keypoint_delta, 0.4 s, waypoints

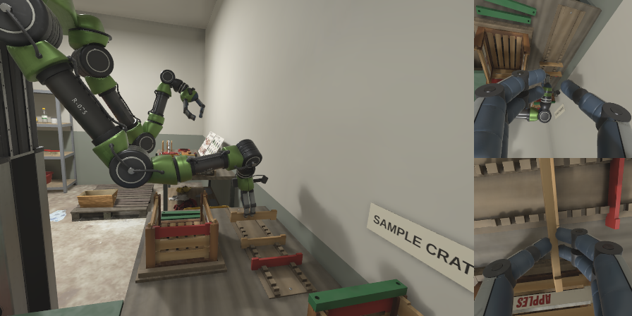R 59 351 805, 15 99 -3, 24 -7 -97, 2, tips 0 -9 144, 12 10 146, -12 10 147. L -199 19 1175, 41 85 -33, 86 -24 45, 18, tips 0 18 145, 12 -17 146, -12 -17 146. Base. Camera 490, 1 18 98, 100 -6 0

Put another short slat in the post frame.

R370433563501501492499501501t500528482i500476487m500476487 L500500500504499503496501499t500500500i500500500m500500500 B500500500
